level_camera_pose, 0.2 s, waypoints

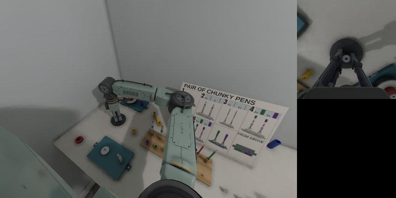R -204 514 428, 0 100 0, -37 0 93, 20. Base. Camera 1344, 0 64 77, 100 0 0
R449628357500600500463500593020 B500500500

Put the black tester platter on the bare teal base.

R449626356500600500464500593010 B499500500
